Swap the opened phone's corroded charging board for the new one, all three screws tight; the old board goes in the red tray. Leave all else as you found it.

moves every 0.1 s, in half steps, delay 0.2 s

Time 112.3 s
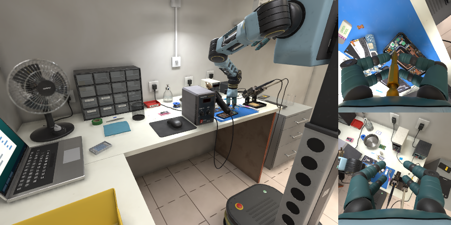C523 R642510555449577539562500579035t519474631i519526631m481526631r481474631e741486514 L600605523501600500468500405013t519514609i519485609m481486609r481514609e558511471

hold
hold
Lt500495500i500505500m500505501r500496501
L498502496500498502500
L498502496500496502500t500495500i500505500m500505500r500495500
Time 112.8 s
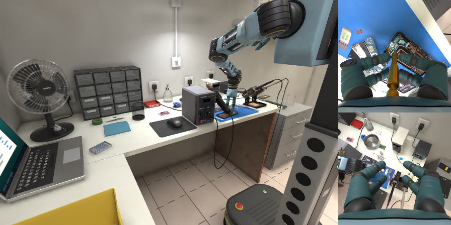C523 R642510555449577539562500579035t519474631i519526631m481526631r481474631e741486514 L600605523501600500465500407013t519514609i519485609m481486609r481514609e558511471

Lt500500499i500500499m500505500r500495500
L498504498500496500500t500501499m500506500r500495500
L498504496500488500500i500500499m500505500r500495500
L497504490500452500500t500497498i500504498m500501498r500499498
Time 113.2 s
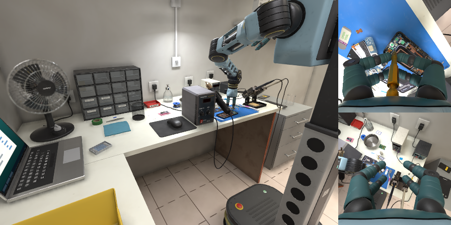C523 R642510555449577539562500579035t519474631i519526631m481526631r481474631e741486514 L600605523500600500466500406007t519511610i519488610m481491609r481509609e558511471

L497502482500408502500t500495498i500507497m500503496r500497496
L497502478500372502500t500493496i500509494m500506493r500494493
L500502476500356502500i500509494
L504504476500350500500r500494496
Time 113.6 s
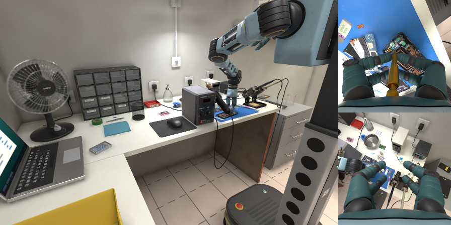C523 R642510555449577539562500579035t519474631i519526631m481526631r481474631e741486514 L600605521500600499494499400006t519511609i519489609m481494608r481507608e557512470

L509504477500348500500m500505496
L513502479500348500500r500495497
L517502483500348502500
L519502487500348502500
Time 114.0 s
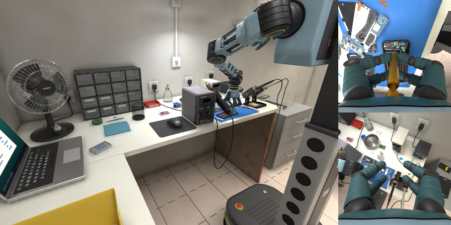C523 R642510555449577539562500579035t519474631i519526631m481526631r481474631e741486514 L600605518501600500568499427005t519510609i519489609m481495607r481506607e555514468

L520502493500348502500
L520504497500348500500
L520502501500346500500
L520504505500346500500
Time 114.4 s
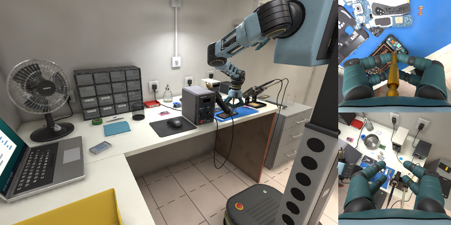C523 R642510555449577539562500579035t519474631i519526631m481526631r481474631e741486514 L604605516500600500600500500005t519510609i519489609m481495607r481506607e556517467

L517504511500346500500e526532492
L515502513500348500500e528532492
L511502515500348500500
L505502518500348500500
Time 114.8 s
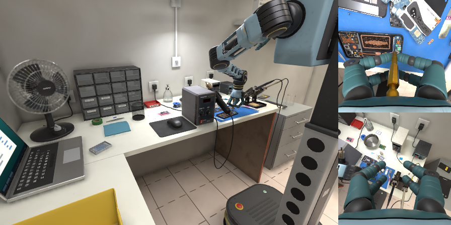C523 R642510555449577539562500579035t519474631i519526631m481526631r481474631e741486514 L607605517500600500575500567005t519510609i519489609m481495607r481506607e558520466

L501504520500348500500
L497504520500348500500
L493502520500348500500
L489502517500346500500
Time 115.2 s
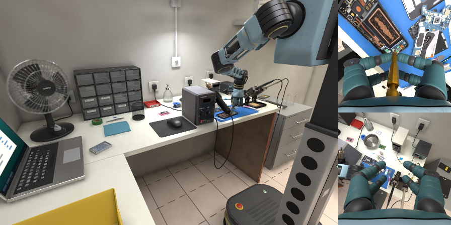C523 R642510555449577539562500579035t519474631i519526631m481526631r481474631e741486514 L608605521500600500502500600005t519510609i519489609m481495607r481506607e562524465

L483502515500346500500
L481502511500346500500
L478502507500348500500
L476502504500348500500
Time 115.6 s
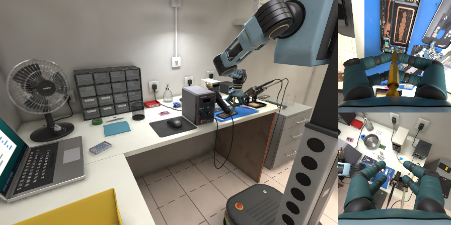C523 R642510555449577539562500579035t519474631i519526631m481526631r481474631e741486514 L607605524500600500421500561005t519510609i519489609m481495607r481506607e566527464

L476502500500356500500
L482502497500394500500
L490502497500438500500
hold
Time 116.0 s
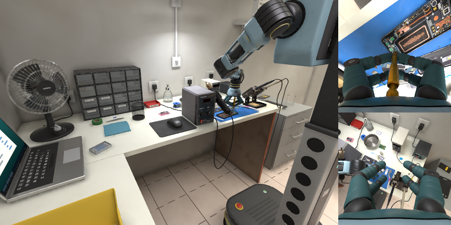C523 R642510555449577539562500579035t519474631i519526631m481526631r481474631e741486514 L603605525500600500401500485005t519510609i519489609m481495607r481506607e566530461

hold
hold
hold
L500498498
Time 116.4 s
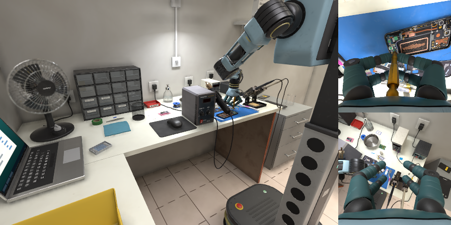C523 R642510555449577539562500579035t519474631i519526631m481526631r481474631e741486514 L603605525500600499405500467005t519510609i519489609m481495607r481506607e566530461

hold
hold
hold
L498502498t500497498i500505497m500503498r500497498
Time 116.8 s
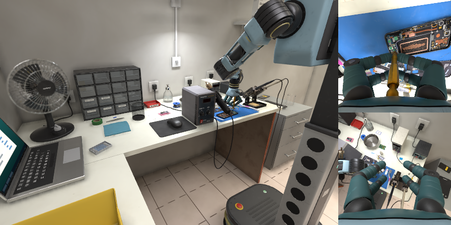C523 R642510555449577539562500579035t519474631i519526631m481526631r481474631e741486514 L603605525500600499405500467005t519510609i519489609m481495607r481506607e566530461

L498504496502502500500t500499500i500501500m500501500r500499500
Lt500502500i500498500m500498500r500502500
L500504496500510500500t500504500i500496500m500496500r500504500
L504504498500546500500t500504499i500496499m500496499r500505499
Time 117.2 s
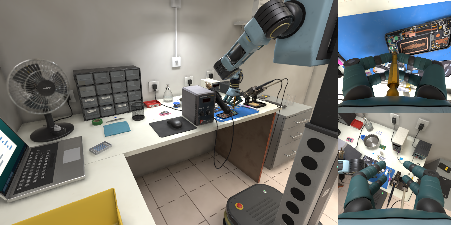C523 R642510555449577539562500579035t519474631i519526631m481526631r481474631e741485514 L603605525500600500405500468006t519511609i519488610m481494608r481507608e566531461

L512502499500588502500r500503500
L518502497502620500500t500501500i500500499m500495501r500504501
L520502495502636500500r500503501
L519502491500642500500i500501500m500496501r500503501
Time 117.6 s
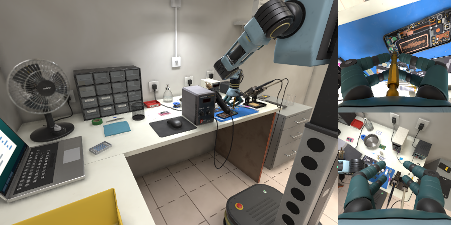C523 R642510555449577539562500579035t519474631i519526631m481526631r481474631e741486514 L603605525500600500401500486014t519515609i519485609m481490607r481511607e566530462

L517504487500644500500r500502501
L515502483500644500500
L511504479500642500500m500499501
L507502478500642500500
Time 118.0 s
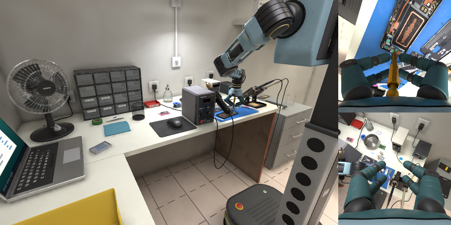C523 R642510555449577539562500579035t519474631i519526631m481526631r481474631e741486514 L607605524500600500418500557013t519515609i519485609m481486608r481513608e566527464

L504502476500644498500
L498502474500644498500
L494504474500644498500
L490502477500644500500
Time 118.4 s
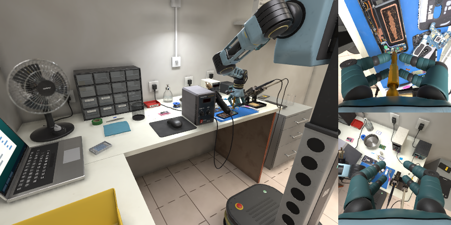C523 R642510555449577539562500579035t519474631i519526631m481526631r481474631e741486514 L608605522499600500482500598013t519515609i519486609m481485609r481514609e563524465

L488504477500644500500
L483502481500642500500
L483504483498636500500
L483502489498600500500
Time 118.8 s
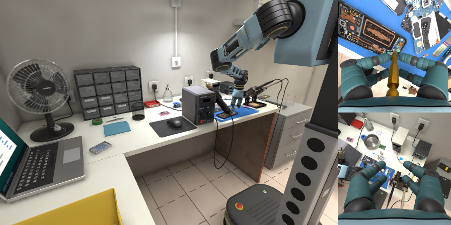C523 R642510555449577539562500579035t519474631i519526631m481526631r481474631e741486514 L607605518500600501564500577013t519515609i519486609m481485609r481514609e559520466

hold
hold
L498504496500508498500
hold
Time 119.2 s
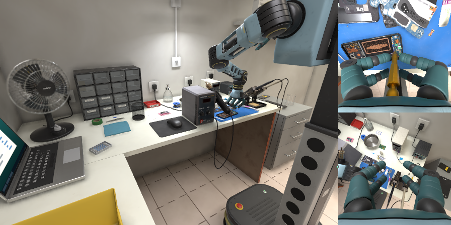C523 R642510555449577539562500579035t519474631i519526631m481526631r481474631e741486514 L605605516499600500593501536013t519515609i519486609m481485609r481514609e557518466

hold
hold
L500502496498498500500t500495500i500505500m500505500r500495500
hold
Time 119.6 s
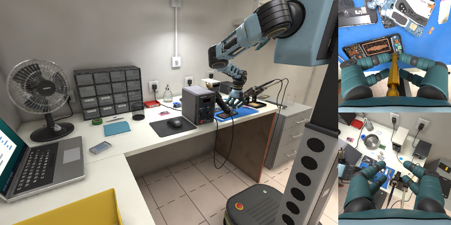C523 R642510555449577539562500579035t519474631i519526631m481526631r481474631e741486514 L605605516500600501595500533013t519515609i519486609m481485609r481514609e556518466

L500502498498496500500t500495500i500505500m500505500
L500504498500496500500t500501500i500499500m500505500r500495500
L500504498500496500500i500499500m500505500r500495501
L500504496500490500500m500505499r500495500
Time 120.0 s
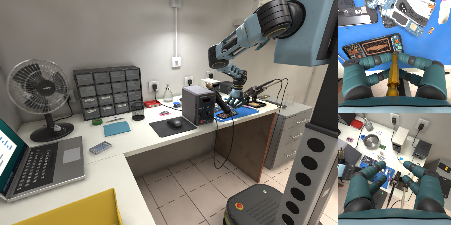C523 R642510555449577539562500579035t519474631i519526631m481526631r481474631e741486514 L605605516500600500594500534007t519512610i519489610m481490609r481509609e557518466

L506504500500454500500t500497499i500503498m500501498r500499499
L512502503500414500500t500495497i500507496m500503496r500497496
L514502507500380498500t500493496i500509494m500506494r500495494
L515502511500364500500
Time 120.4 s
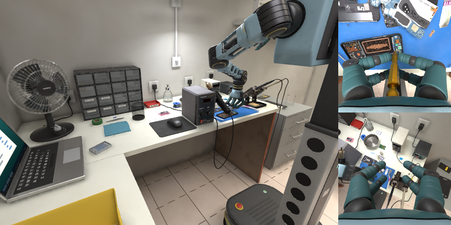C523 R642510555449577539562500579035t519474631i519526631m481526631r481474631e741486514 L606605517500600500586500551006t519511609i519489609m481493609r481506609e557519466

L513502513500358498500i500508495m500506496r500495496
L509502515500356500500
L505502516500356500500
L501502518500356500500
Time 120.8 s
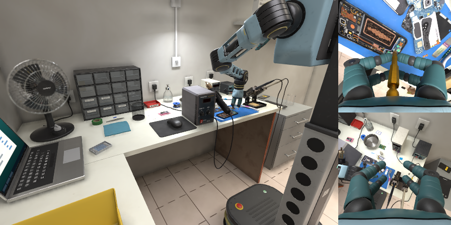C523 R642510555449577539562500579035t519474631i519526631m481526631r481474631e741486514 L608605519500600500528500596005t519511609i519490609m481494607r481505607e561523465

L497502518500358500500
L493502516500358500500
L489502515500356500500
L487502513500356500500
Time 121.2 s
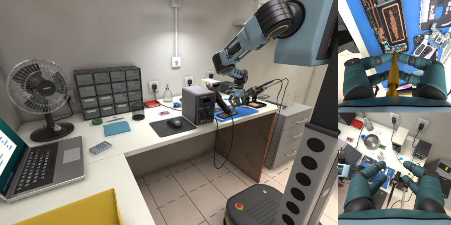C523 R642510555449577539562500579035t519474631i519526631m481526631r481474631e741486514 L608605522500600500453500588004t519511609i519490609m481494607r481505607e564525465

L483502509500356500500
L480502507500356500500
L478502503502356500500
L480502499502364500500
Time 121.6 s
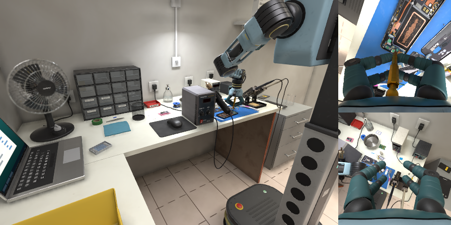C523 R642510555449577539562500579035t519474631i519526631m481526631r481474631e741486514 L606605525500600499405500530004t519511609i519490609m481494607r481505607e566528463

L486502497500400500500
L492502497500442500500
hold
hold
